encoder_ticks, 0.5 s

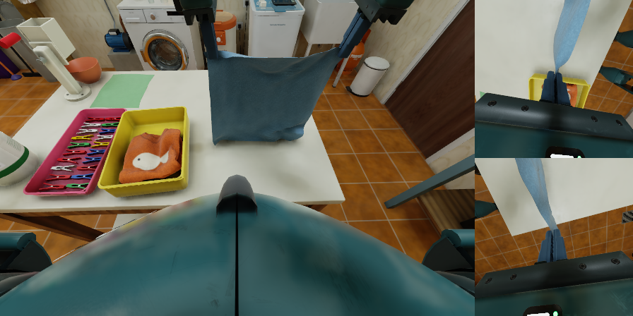R joints 113 45 -92 88 -74 96 -47, 507 -229 1178, 10 10 -99, 99 1 11, 2. L joints 110 21 -87 81 -75 95 -27, 500 51 1179, 10 -9 -99, -99 -1 -10, 2. Torso joints 438. Base. Head 0 55. Camera 102 0 1355, 57 0 -82, 0 -100 0
3333,2565,999,3045,1202,3146,1511,2,3301,2285,1054,2973,1190,3130,1738,2,438,0,0,2048,2047,2674

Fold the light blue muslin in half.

3319,2641,1000,3192,1198,3121,1579,0,3281,2334,1051,3122,1186,3096,1831,0,438,0,0,2048,2046,2673
